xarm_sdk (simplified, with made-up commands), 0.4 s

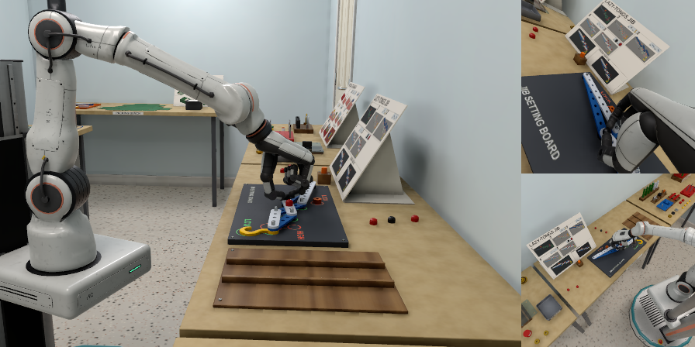R 531 288 24, 4 4 -100, 68 73 6, 2, tips 25 49 154, 26 81 156, 9 64 89, -14 61 79, -31 60 72. Base. Camera 937 -797 372, -40 89 -24, 91 41 1
arm.set_servo_cartesian([531.0, 288.4, 23.8, 176.8, 0.1, 137.2])
arm.set_gripper_position(14)
arm.move_thumb(24.8, 49.0, 154.3)
arm.move_index(25.7, 81.2, 156.2)
arm.move_middle(9.4, 64.1, 88.7)
arm.move_ring(-14.3, 60.6, 79.3)
arm.move_little(-31.2, 59.8, 72.1)
base.move(0.0, 0.0, 0.0)

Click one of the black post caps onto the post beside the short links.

arm.set_servo_cartesian([530.2, 288.2, 12.1, 176.8, 0.1, 137.3])
arm.set_gripper_position(0)
arm.move_thumb(26.0, 61.4, 148.9)
arm.move_index(28.1, 69.4, 150.4)
arm.move_middle(9.3, 64.1, 88.6)
arm.move_ring(-14.6, 61.0, 78.9)
arm.move_little(-30.4, 59.4, 72.5)
